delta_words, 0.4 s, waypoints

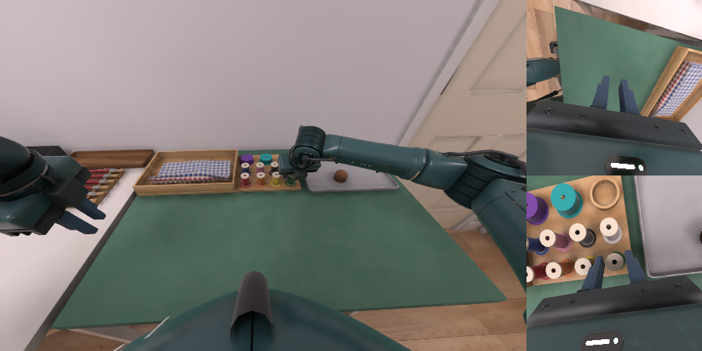R 95 386 440, -4 87 50, 99 -2 10, 36. L -324 286 190, -1 99 15, -4 -15 99, 18. Base. Camera 437, 0 66 75, 100 0 0

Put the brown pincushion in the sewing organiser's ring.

R right 16 up 34 away 2 L right 0 B500500500
